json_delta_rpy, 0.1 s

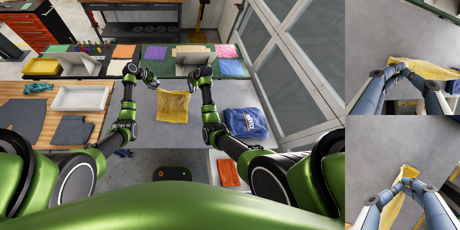R 690 -141 1108, 0 0 -100, -88 -47 0, 0, tips 0 -6 145, 12 6 147, -12 8 146. L 696 125 1134, 21 -21 -96, 9 -97 23, 0, tips 0 6 145, 12 -2 147, -12 0 147. Base. Head 0 62. Camera 101 0 1824, 47 0 -88, 0 -100 0

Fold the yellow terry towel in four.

{}
